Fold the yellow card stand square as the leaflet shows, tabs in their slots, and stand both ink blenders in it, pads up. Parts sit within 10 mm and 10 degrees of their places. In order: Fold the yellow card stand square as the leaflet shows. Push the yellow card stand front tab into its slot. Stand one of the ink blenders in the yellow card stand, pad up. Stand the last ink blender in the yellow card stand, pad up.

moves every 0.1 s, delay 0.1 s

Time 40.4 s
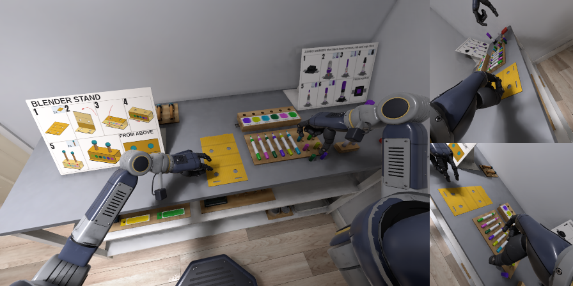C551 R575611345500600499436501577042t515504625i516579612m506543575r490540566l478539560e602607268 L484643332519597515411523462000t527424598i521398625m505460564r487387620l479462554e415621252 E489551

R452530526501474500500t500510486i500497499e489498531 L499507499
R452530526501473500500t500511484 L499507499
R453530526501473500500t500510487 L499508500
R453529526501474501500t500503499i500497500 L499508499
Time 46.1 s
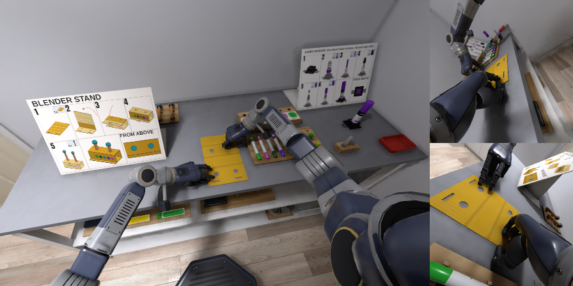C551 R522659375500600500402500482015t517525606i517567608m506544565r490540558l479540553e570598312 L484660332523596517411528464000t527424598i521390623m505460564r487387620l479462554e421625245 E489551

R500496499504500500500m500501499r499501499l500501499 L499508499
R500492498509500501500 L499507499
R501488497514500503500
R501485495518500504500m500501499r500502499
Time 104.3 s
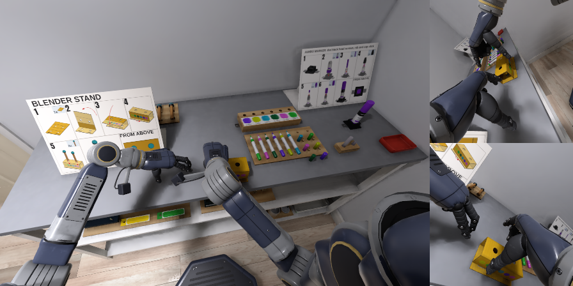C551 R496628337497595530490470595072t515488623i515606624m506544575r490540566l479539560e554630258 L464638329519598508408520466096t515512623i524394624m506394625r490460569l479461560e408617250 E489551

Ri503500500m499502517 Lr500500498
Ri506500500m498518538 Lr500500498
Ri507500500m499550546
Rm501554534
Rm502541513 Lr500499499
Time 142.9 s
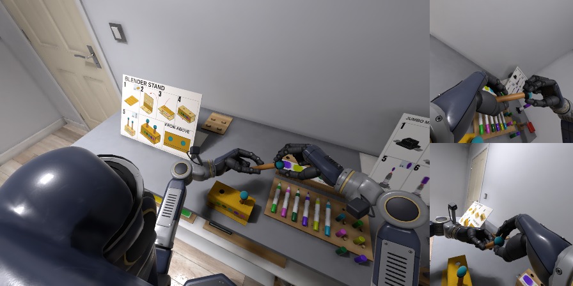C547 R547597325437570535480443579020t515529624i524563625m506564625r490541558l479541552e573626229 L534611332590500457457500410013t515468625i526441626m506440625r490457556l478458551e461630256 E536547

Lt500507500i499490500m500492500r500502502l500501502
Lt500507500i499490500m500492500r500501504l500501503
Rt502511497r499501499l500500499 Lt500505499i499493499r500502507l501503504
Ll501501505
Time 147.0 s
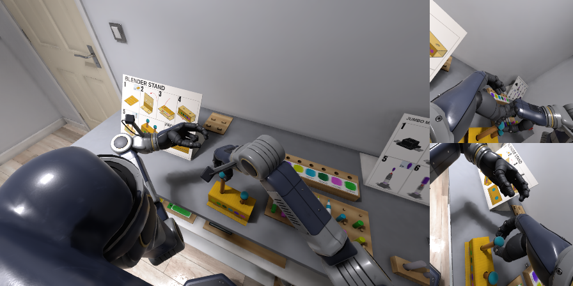C547 R507616329498600500459499591020t515529624i524563625m506564625r490543556l478542551e571605264 L489595347590500457457501410031t515476624i524430625m507430625r490460566l478461559e466631285 E536547

R501507499
R500506499
R500504499
R500502498
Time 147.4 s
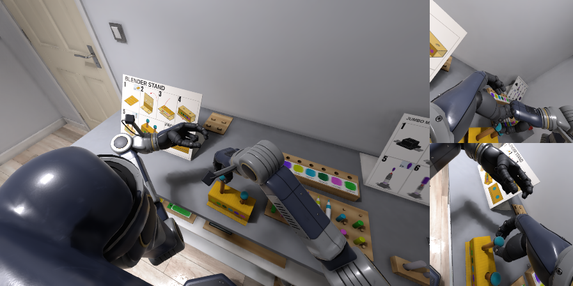C547 R507619329497600501459498591020t515529624i524563625m506564625r490543556l478542551e571607262 L489595347590500457457500410031t515476624i524430625m507430625r490460566l478461559e466631285 E536547

hold
hold
hold
R500504499
R500509499
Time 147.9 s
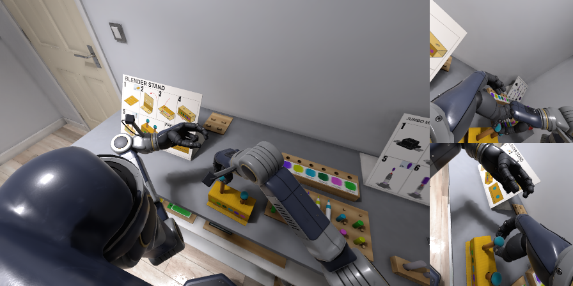C547 R507619329497600501459498591020t515529624i524563625m506564625r490543556l478542551e571608261 L489595347590500457457501410031t515476624i524430625m507430625r490460566l478461559e466631285 E536547

R500513498
R500516498
R500516499
R500515499
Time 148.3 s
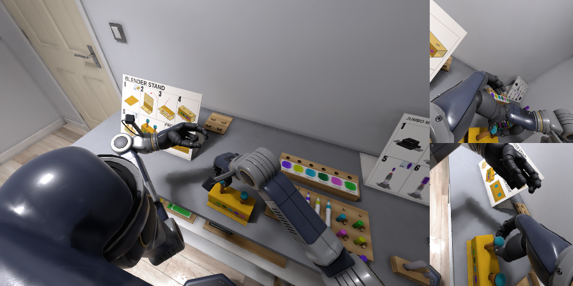C547 R507625329497600501459498591020t515529624i524563625m506564625r490543556l478542551e571610259 L489595347590500457457501410031t515476624i524430625m507430625r490460566l478461559e466631285 E536547

R501511498
R501507498
R500504498
R500502499
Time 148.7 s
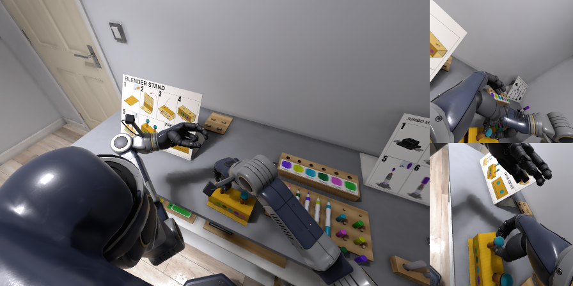C547 R507630329497600501459498591020t515529624i524563625m506564625r490543556l478542551e570613256 L489595347590500457457500410031t515476624i524430625m507430625r490460566l478461559e466631285 E536547

R500502499
hold
hold
R500499499
hold
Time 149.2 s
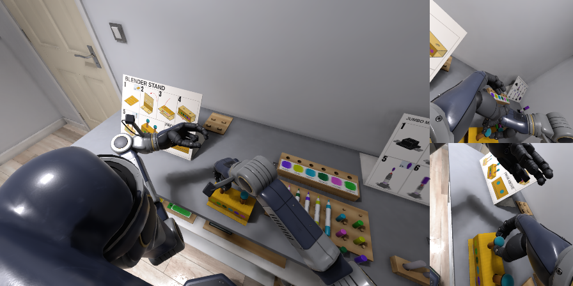C547 R507631330497600501459498591020t515529624i524562625m506564625r490543556l478542551e570613256 L489595347590500457457501410031t515476624i524430625m507430625r490460566l478461559e466631285 E536547

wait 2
Rt501510498i499495499
Rt500504499i500498499m500498499
Rt500499500i500501500m500501500
Rt500498500i500502500m500502500
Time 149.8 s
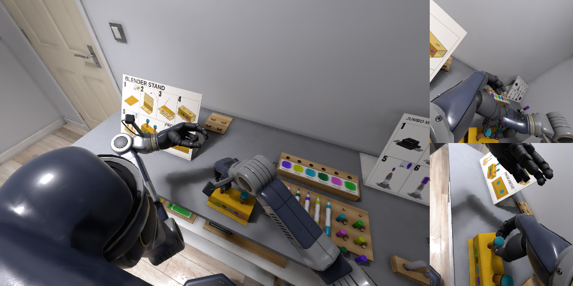C547 R507630329497600501459498591020t515528624i524563625m506564625r490543556l478542551e570613256 L489595347590500457457501410031t515476624i524430625m507430625r490460566l478461559e466631285 E536547

Rt500497500i500503500m500503500
Rt500496500i500504500m500504500
Rt500491500i500511500m500510500r500499502l500499503
Rt500493500r500498506
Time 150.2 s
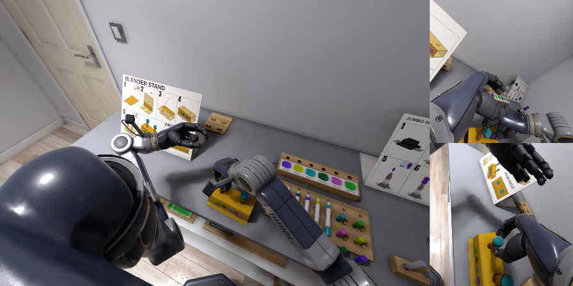C547 R507631329497600501459498591028t515524624i524567625m506568625r490543556l478542551e570613256 L489595347590500457457500410031t515476624i524430625m507430625r490460566l478461559e466631285 E536547

Rr500499505l501498506
Rt500498500r500499503l501499503
Rr500500502
Rr500500502l500500502
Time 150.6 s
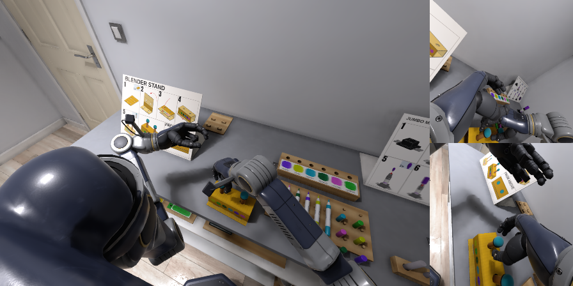C547 R507631329497600501459498591043t515518624i524575625m506576625r490541562l479540556e570613256 L489595347590500457457501410031t515476624i524430625m507430625r490460566l478461559e466631285 E536547

Rr500500502
R501495498r500500502
R501488498r500500502l500500502
R500480498
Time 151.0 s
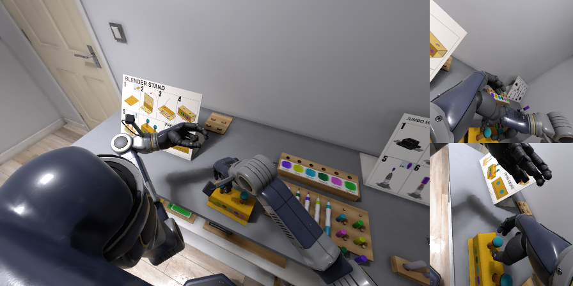C547 R507629329497600501459498591043t515518624i524575625m506576625r490541564l478540558e570613256 L489595347590500457457501410031t515476624i524430625m507430625r490460566l478461559e466631285 E536547

R500475498
R500473494r500499501l501500501
R500474488
R500476479
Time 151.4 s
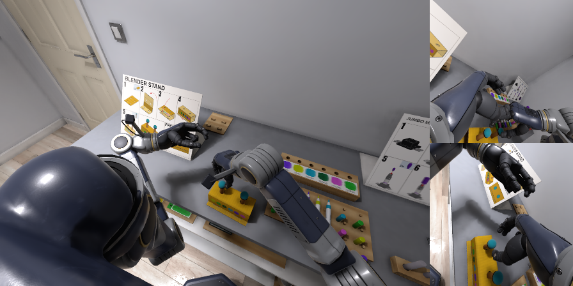C547 R507618328497600501459498591043t515518624i524575625m506576625r490541566l478539559e570609260 L489595347590500457457500410031t515476624i524430625m507430625r490460566l478461559e466631285 E536547

R500477471
R500478466 L500499498
R500478465
R500482471
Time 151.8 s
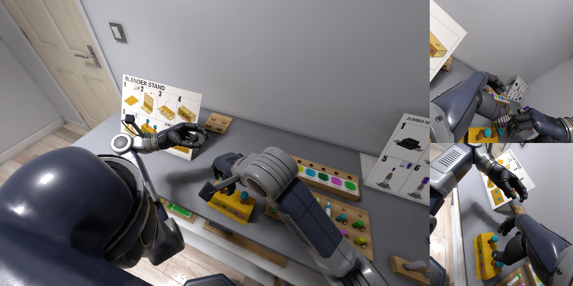C547 R507608315497600501459498591043t515518624i524576625m506576625r490540566l479539560e571608261 L489595347590500457457501410031t515476624i524430625m507430625r490460566l478461559e466631285 E536547

R500487478
R500493487
R500497495
hold
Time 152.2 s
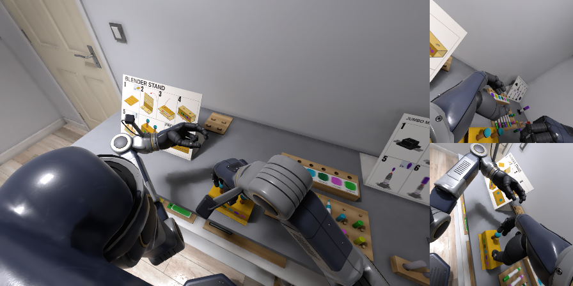C547 R507604308497600501459498591043t515518624i524576625m506576625r490540566l479539560e570608262 L489595347590500457457501410031t515476624i524430625m507430625r490460566l478461559e466631285 E536547

hold
hold
hold
hold
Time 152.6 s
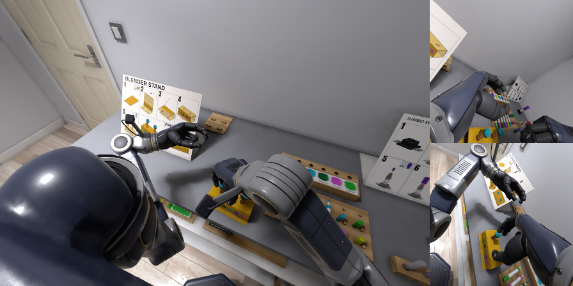C547 R507604308497600501459498591043t515518624i524576625m506576625r490540566l479539560e570607262 L489595347590500457457501410031t515476624i524430625m507430625r490460566l478461559e466631285 E536547

hold
hold
hold
hold
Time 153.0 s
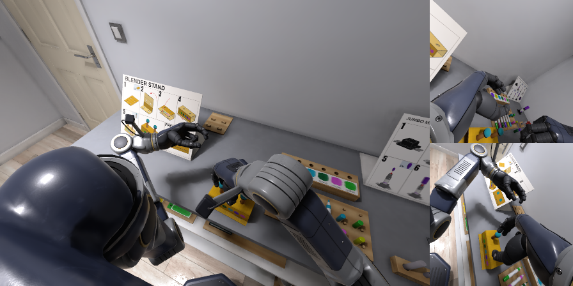C547 R507604308497600501459498591043t515518624i524576625m506576625r490540566l479539560e570607262 L489595347590500457457501410031t515476624i524430625m507430625r490460566l478461559e466631285 E536547

done
